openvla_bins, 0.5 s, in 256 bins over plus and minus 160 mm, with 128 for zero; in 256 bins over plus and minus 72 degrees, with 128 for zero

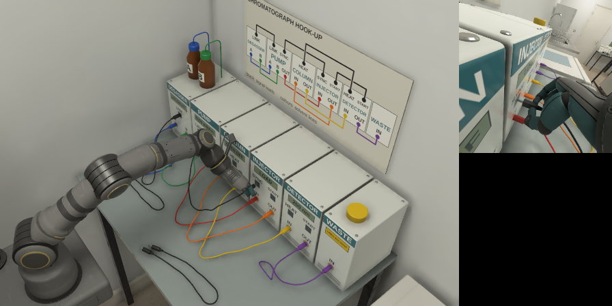R 61 112 1410, 41 47 78, 52 58 -63, 3, tips 14 27 91, 15 47 92, 5 38 52. Base. Camera 1163, -1 -73 -68

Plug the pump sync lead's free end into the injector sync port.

128 126 129 131 129 120 2 129 131 126 129 126 126 128 128 129 128 128 128
